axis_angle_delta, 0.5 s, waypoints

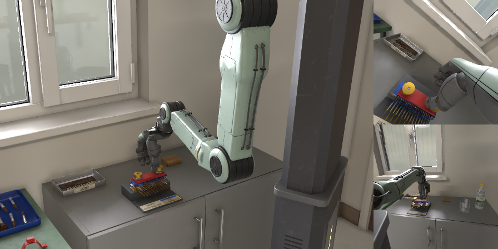R 500 -238 903, 0 0 -100, 89 -46 0, 46, tips 23 21 149, 31 85 150, 8 86 150, -14 48 79. Base. Camera -318 1050 1653, 43 -83 -36, -88 -47 2

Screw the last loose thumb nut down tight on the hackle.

position: -1.8 -2.9 0.0; rotation: -0.35 -0.87 0.34 0.3; gripper: 3.5; thumb: -0.7 1.0 -0.1; index: 0.0 -0.1 0.0; middle: 0.0 0.0 0.0; ring: 0.0 0.0 0.0
base: 0.0 0.0 0.0
